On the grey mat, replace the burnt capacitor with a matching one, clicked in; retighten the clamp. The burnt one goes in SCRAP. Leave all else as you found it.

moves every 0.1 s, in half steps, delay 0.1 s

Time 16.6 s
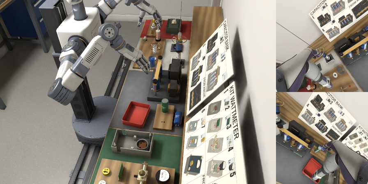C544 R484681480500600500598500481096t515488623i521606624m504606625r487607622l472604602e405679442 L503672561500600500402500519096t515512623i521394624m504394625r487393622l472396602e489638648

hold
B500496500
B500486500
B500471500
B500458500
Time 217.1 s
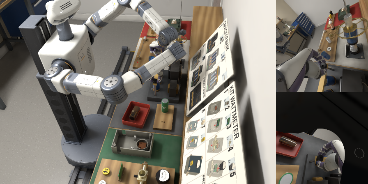C544 R507709488501600500418501557018t515530624i524562626m506562625r490541565l478539559e463673435 L517709537500600500543500410016t516469624i524437626m506438625r490460563l479461557e477637572

R500500500500612500500r500500497 L498500501500608500500m500508497e490480550
R499500498502624499500r500500497l501500498 L499500498500622500500r500500497e498488573
R500500500502626499500l501500498 L500500500500620500500r500500497l500500498e503500589
R500500500502624499500r500500497l500500498 L500498500500618500500
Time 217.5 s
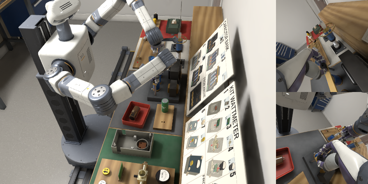C544 R507709487500600499479501598016t515530624i524562626m506561625r490540561l479539556e453672420 L517709537500600500471500404016t515469624i525438626m506438625r491460560l479460555e475633580

R500500500502616499500m500493497l500500498e428458449 L502498499500612500500
R500500500502606499500r500501497l500500498e440442470 L502500499500602500500t501483495r499499498l500499498
R500500500502598499500e450428490 L500500500499592498500
R500500500502592499500t502516495r500501498l500501498 L500500500499588498500
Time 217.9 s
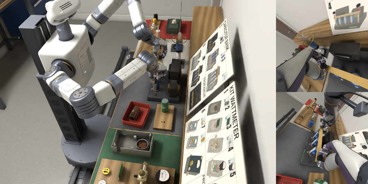C544 R507709487499600499554501584016t514530624i524561626m506561625r490541558l479540553e439664409 L517709537500600500413500450016t515469624i525438626m506438625r490460558l479459552e474634599

R500500500499592498500 L502500499498588501500r500499499l500499499
R501500502500592500500 L502500499498588501500e489536589
R501500502500596500500r499501499l500501499 L502500499500590500500
R500500500500598500500 L500500500500594500500r500498499
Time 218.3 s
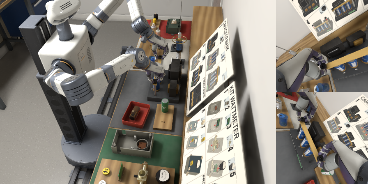C544 R507709487499600500594501535016t514530624i524561626m506561625r490541557l478540552e434650412 L516709537500600500400500509016t514469624i524439625m505438625r490459556l478458551e472639616

R500500500499600498500 L502500499500596500500
R500500500499598498500 L502500499498594501500e497556557
R500500500498596501500 L502500499498592501500
R502500499499596503500 L501500497499594498500e521586532
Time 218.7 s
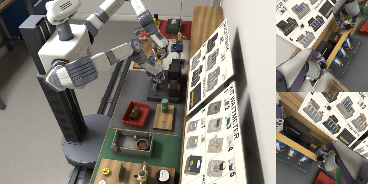C544 R507709487500600500595500470016t514530624i524561626m506561625r490542556l478541551e438639425 L516709537499600500426499568016t514470624i524439625m505438625r490457556l478458551e471650630

R503500501498598501500 L501500497499594498500e537612516
R501500502498602501500 L502500499498598501500e548622493
R500500500500610500500e544494596 L502500499499606503500e553602465
R500500500501610502500 L501500497499608503500
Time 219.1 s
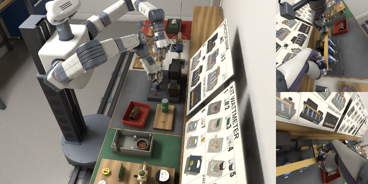C544 R507709487500600500555500416016t513530624i524561626m506561625r490542556l478541551e446634442 L517709537500600500483500599016t515470625i524439625m506439625r490457556l478458551e477669634

R501500502499574503500 L501500497498572501500t501481494m500505498
hold
hold
L498500497503502501500
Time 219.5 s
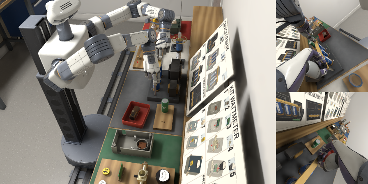C544 R507709487500600500515500401016t513530624i524561626m506561625r490542556l478541551e452635453 L517709537500600499524501597016t516470625i525439625m506439625r490457556l478458551e483678627

Rt505513496m500494498r500501499l500501500
Rt504511497i499493497m500495498 Lt500482494
Rt502505499i499497499m500498499 L501500497501498502500t500491498i499504499m500502499
R500500500500498500500t499500500i500501500m500500499r500499501l500499500 L501500497501496502500t500501500i500499500m500499500
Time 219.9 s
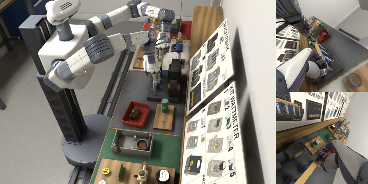C544 R507709487500600500515500401016t514530624i524561625m506562625r490543556l478542551e452635453 L517709537500600500524500597016t516470625i525439625m506439625r490457556l478458551e483678627

R500500500500492500500t499498500i500502500m500502500 L501500497501494502500t500502500i500498500m500498500
R500500500500488500500t500496500i500504500m500504500 L499500498501490502500t500504500i500496500m500496500
R500500500501462502500t501494500i500508500m500507500r500499502l501500501 L499502498503464501500t499505499i500492499m500493500r500502502l500501502
R500500500501426502500i500507500l501499503e471490449 L497502499502428499500t499505499i499494500r500501504l501502503e470474539
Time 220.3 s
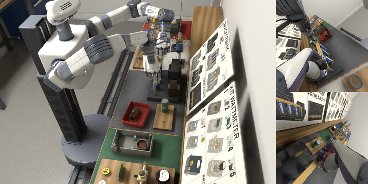C544 R507709487500600500522500402023t513527624i524564626m506565625r490542557l477541551e452635452 L517709537499600500518500598023t516474625i525436626m506436625r490457556l478458551e483678627

R497500499500400500500t501499500i500504500r500499506l501497504 L497498499502402499500t499502500r500503505l501502506e462454544
R497498499500394500500t501501500r500499504l501498505 L496498501500396500500r500501506l500501503
R499500498500396500500m501500500l500500504 L497500499500400500500t500499500m501499500
R502502499500398500500r500500502l501500503e457530406 L501502497499402498500t500499500r500500504l500500502
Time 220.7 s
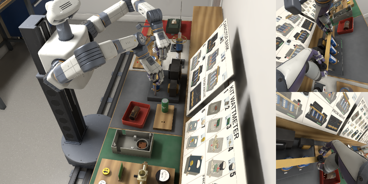C544 R507709488499600500578500437030t514524624i524570626m506570625r490540562l478539556e445634439 L516709537499600501455499589031t515477625i524430626m506431625r490460562l478460556e477671634

R500502500502398499500r500500502 L502500499499400498500
R498500501502400499500r500500502l501500502e460546414 L500498500500400500500r500500502e507440460
R499500498502402499500r500500502 L499498498500404500500l500500502
R501500497501404502500r500500502 L502500499500406500500r500500501e519444430
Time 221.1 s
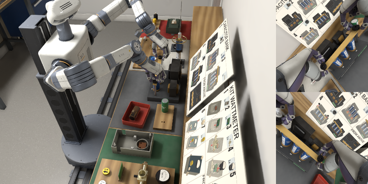C544 R507709488500600499600500502030t514525624i524570626m507569625r490540564l479539559e437642421 L516709537500600500409500541031t515476624i524431626m507430625r490460565l478460558e477662631

R502502499501406502500l500500501 L502502499500408500500
R503502501503408501500r500500501 L501500502501410502500l501501501
R502502499503408501500 L498500501503410501500e522468414
R502500499503408501500 L500500500503408501500
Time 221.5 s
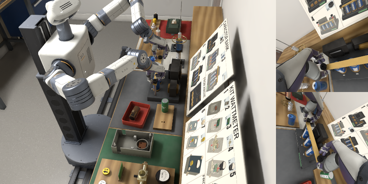C544 R507709488500600499578501562030t514525624i524570626m507569625r490540566l479539560e435654411 L517709537500600498402500480031t515476625i524431626m507430625r490460566l479461560e481653617

R500500500501404502500 L499502498501406502500e511466407
R500502500500398500500 L499502498502400503500e495446398
R501502502500386500500 L500500500502390503500e480434389
R500500500500376500500 L500498500501380502500e477444388
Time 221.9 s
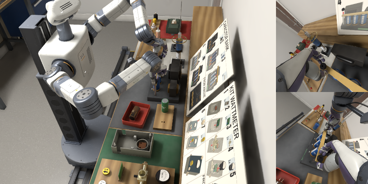C544 R507709487500600499522501597030t514525624i524570626m507569625r490540566l479539560e441666410 L517709537500600499436499424031t515476625i524431626m507430625r490460566l479461560e482646600

R500500500500372500500 L500498500500376500500e491478406
R501500502501380502500 L500498500500384500500
R502500503499398503500 L500502500500406500500
R501500502498420501500 L498502501501426502500e506512470
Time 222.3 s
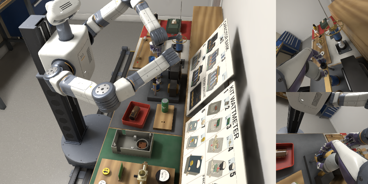C544 R507709487501600501442500581030t514525624i524570626m507569625r490540566l479539560e456672424 L517709537501600499512499401031t515476625i524431626m507430625r490460566l479461560e480640581

R500500500497432499500 L497502499501436502500e478476448
R499500498497444499500 L499498498500446500500e461458437
R499500498497468499500 L502496499499468498500
hold
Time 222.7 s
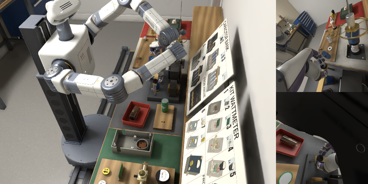C544 R507709487500600501413500549030t514525624i524570626m507569625r490540566l479539560e464673436 L517709537501600500552500414031t515476625i524431626m507430625r490460566l479461560e478637572

hold
hold
Rt501503500i500496500m500497500 L499500498500502500500t500496500i500504500m500503500
Rt501504500i500494500m500495500 L499500498500504500500t500495500i500506500m500504500
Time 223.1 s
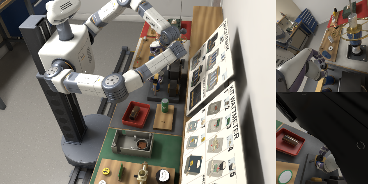C544 R507709487500600500412500548030t514525624i524570626m507569625r490540566l479539560e464673437 L517709537500600500553500415031t515476625i524431626m507430625r490460566l479461560e477636571

R500500500500504500500t500504500i500494500 L500500500500504500500t500495500i500506500m500504500
R500500500500506500500t500504500i500494500m500495500 L500500500500504500500t500495500i500506500m500505500
R500500500500506500500t500503500i500494499m500495500 L500500500500506500500t499496500i500501500m500505500e504504507
R500500500500508500500t500499500i500499499m500495500 L499500498500508500500t499496500e505506508
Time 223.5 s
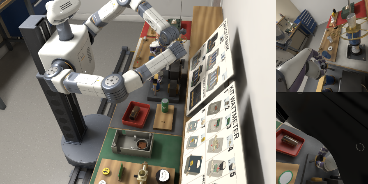C544 R507709487500600500413500550020t515529624i524563626m507564625r490540566l479539560e464673436 L517709537500600500551500414019t516470625i524436626m507436625r490460566l479461560e477636571

R500500500500512500500t500503499i499497499m500499499 L500500500500512500500t500497499i499504499m500501500
R502500499500524500500t501510497i499494498m499497498r500500498l500500498 L500500500500524500500t500491497i499508498m499503498r500500498l500499498
R502502499500560500500t502516496i499491498m499495497r500500497l501500497e471496452 L500500500500560500500t501488496i499509498m499505498r500500497l501500497
R500502500500598500500t502512497i499493498m499495498 L500502500500596500500e489478534
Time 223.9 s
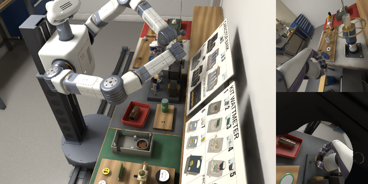C544 R507709488500600500421501561018t515530624i524562625m506562625r490540565l478539559e463673434 L517709537500600500539499408017t516469624i524437626m506437625r490460565l479461559e477636572

R499500498502622499500i498493498r500500497l501501497 L500500500500618500500t501488497i499508498r500500497l501500497e494482559
R500500500502626499500i498492497r500500497 L500500500500620500500t501486496i499509497m500505498r500500497e504498583
R500500500502626499500t503512496m500495498l500500498 L500500500500620500500t500485496i498510497m500506498l500500497
R501500502502622499500t503515495i498490497m500494497r500500497l500500498 L502500499499616498500t501483495i498511497m500507497r500500497l500500498
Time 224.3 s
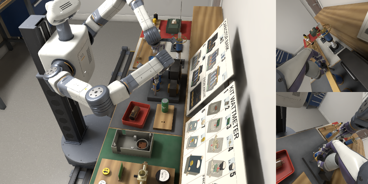C544 R507709487500600499490501600016t514531624i524562625m506562625r490540561l479540555e451671418 L516709537500600500461499408016t516469624i524438626m506437625r491460561l480461555e476633583

R500500500502612499500m500494498l500500498e435454459 L502500499499606498500i498510497l500500498
R501500502502600499500r500501497l500501498e445430481 L500500500500598500500r500499497l500499498
R501500502502594499500l500501498 L502500499500592500500t502484495
R501500502502592499500 L502500499500588500500t501488496i499507497m500505498l500499498
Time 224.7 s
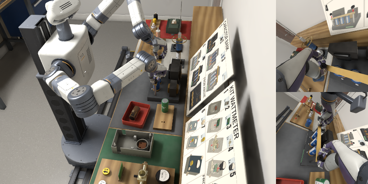C544 R507709487500600499561501580016t514530624i524561625m506561624r490540558l478540553e438662409 L516709537500600500410500457016t515469624i524438626m506437625r491460558l479460553e474634601

R501500502500592500500r500501499l500501498e483424528 L502500499500588500500r499499498e486532588
R501500502500592500500 L502500499500588500500i499507498l500499499
R500500500500596500500 L500500500498592501500t502487496m500504498r499499499
R500500500500598500500r499501499 L500500500498592501500e491552578
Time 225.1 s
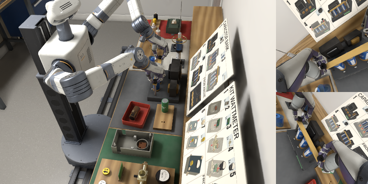C544 R507709487500600500596500528016t513530624i524561625m506561625r490541557l478541551e434647414 L516709537499600501401499517016t514469624i524439625m506438625r490459556l479459551e472640618

R503500501498598501500e536452572 L502500499497592499500t503487496r500498499l500499500
R503500501498596501500 L502500499499592498500t503486496m500505498
R503500501498596501500e543464587 L502500499499592498500t503487497m500504499e516584539
R502500499498600501500 L501500497500594500500e532608527
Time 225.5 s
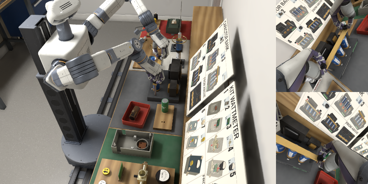C544 R507709487500600501593501464016t513530624i524561625m506561625r490542556l478541551e439638427 L516709537500600500431499572016t515470624i524439626m506438624r490457556l478458551e471651631

R502500499498602501500t505516495r500501500 L502500499498598501500t502484496e544622505
R502500499498608501500 L502502499501604502500t502482494i498507497m500504498e550610477
R502500499500614500500e558522577 L501502497501610502500t501481494i498508497m500505498
R501500502498596501500 L499502496498592501500i498510497
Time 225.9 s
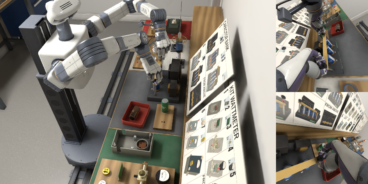C544 R507709487500600500547500412016t514530624i524561625m506561625r490543556l478541551e447633444 L517709537500600501492499600016t517469625i524439626m506438625r490457556l478458551e478672633

R500500500499552503500 L499500496498552501500
hold
hold
hold
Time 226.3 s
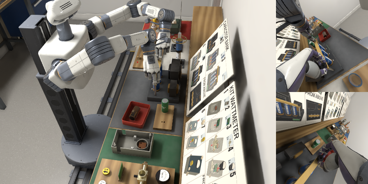C544 R507709487500600500516500401016t514530624i524561625m506561625r490543556l478541551e453636451 L517709537500600499524501597016t517469625i524439626m506439625r490457556l478458551e483678627

Rt504512497i499494498m500496498 Lt499487496i498507498m500504499
R501500502501496502500t501504499i500498499m500499499 L498500497503496501500t500495499i499503499m500501499
R502500499501492502500t500499500i500501500m500501500 L499500496503492501500t500501500i500499500m500499500
R502500499500480500500t500496500i500503500m500503500 L499500498501482502500t500503500i500497500m500496500
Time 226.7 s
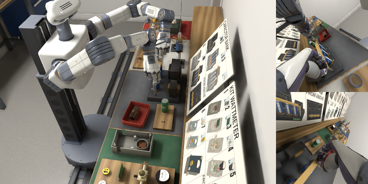C544 R507709488500600500517500401017t513530624i524562625m506562625r490543556l478541551e453636451 L517709537500600500522500598017t517471625i524439626m506439625r490457556l478458551e483678627

R502500499500448500500t500495500i500505500m500505500 L499502498501450502500t500504499i500494500m500494500
R500500500500414500500t501495500i500507500m500507500r500499502l500499504 L500502500503416501500t499505499i500492499m500494500r500502504l501502503e469468540
R497500499500396500500t501497500r500498506l500499503 L497500499502398499500i500494500l500501503
R496498501500396500500t501499501r500499504l501498506e456510412 L496498498499398498500t499501500i500497500m500498501r500502507l501502505e469450525
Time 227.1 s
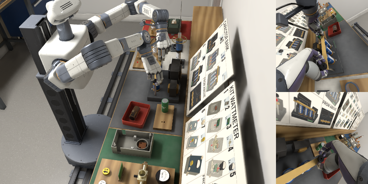C544 R507709487499600500556500417029t514524624i524568625m506568625r490542557l478541553e450636444 L517709537499600501482499598029t516476624i524432625m506433625r490458558l478459552e480675632

R498500501500398500500l500500503 L497500499499400498500t499499500r500500504l500501503
R500500500500398500500m501500500r500500502l500500503e454532408 L500500500500402500500r500500503
R502502499503396501500t501501500l500500502 L502500499500400500500i500501500r500500502l500500502e505448468
R499502498503400501500r500500502 L501500497500402500500m501499500r500500502e511442452
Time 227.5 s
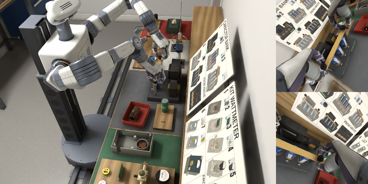C544 R507709488499600499597500474031t514524625i524570625m506570625r490541562l478540557e442640427 L517709537499600500424500564030t516476624i524430626m506431626r490459563l478460556e476665634

R499502498502402499500r500500502 L499500498500404500500r500500502
R500500500502404499500r500500502l501500501 L500500500500406500500r500500502l500500502
R502500499500406500500r500500502l501500501 L501500502503408501500e523456418
R503500498501408502500 L502500499503410501500r500501501
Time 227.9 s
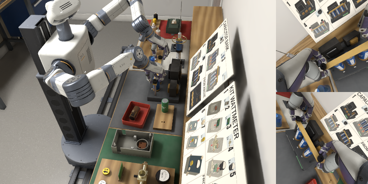C544 R507709488500600499591500540030t515525624i524570625m507570625r490541564l478540558e435651413 L517709537500600499400500504030t515476624i524431626m507430626r490459565l478460558e479656624

R502502499501408502500r500499501 L500500500501408502500
R502502499503406501500 L500502500501406502500e518476411
R501502502503404501500r500499501 L500502500502406503500e504456404
R500500500500394500500 L499502498502398503500e490442394
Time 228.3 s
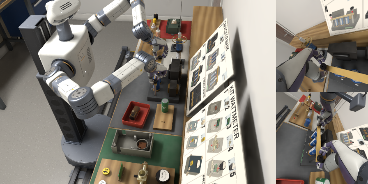C544 R507709487500600499549501587030t515525624i524570625m507570625r490540565l479540559e438663409 L517709537500600499417500444030t515476624i524431626m507430626r490460566l478460559e483649607

R500500500500382500500 L497498499503386501500e483444391
R500500500500374500500 L498498501502378499500e493476402
R501502502500370500500 L500498500500376500500l501501500
R502502503498384501500 L501502502498390501500e513520446
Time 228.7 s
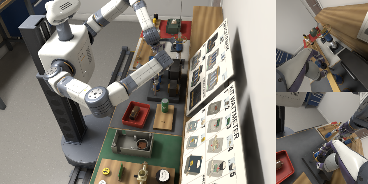C544 R507709487501600500471500596030t515525624i524570625m507570625r490540566l479540559e450672417 L517709537501600500481500402030t515476624i524431626m507430626r490460566l478460559e481640587

R502500503498406501500 L501502502501412502500e502506456
R498498501498424501500 L497502499501428502500e483480449
R496498498497434499500 L496500498500436500500e460456433
R499500498497456499500 L501496497499456498500e464462445
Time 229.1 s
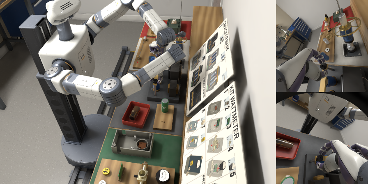C544 R507709488500600501419500559030t515525624i524570625m507570625r490540566l479540559e462674432 L516709537500600500541500409030t515476624i524431626m507430626r490460566l479461559e481641577

R502500499497480499500
hold
R501500502498500501500
hold
